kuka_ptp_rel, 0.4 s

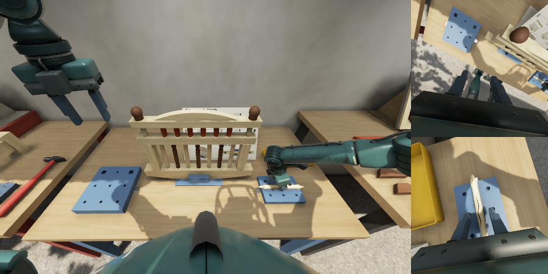R joints 84 43 -124 93 65 -76 -29, 440 -345 74, 0 -47 -88, -100 0 0, 42. L joints 116 60 -87 108 111 -109 -111, 392 277 455, 1 0 -100, 28 -96 0, 52. Torso joints 365. Base. Head 0 42. Camera 113 0 640, 75 0 -67, 0 -100 0

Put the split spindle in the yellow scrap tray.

R: PTP_REL {A1 -3.74, A2 -2.12, A3 -0.01, A4 -4.31, A5 -1.22, A6 2.67, A7 0.18}
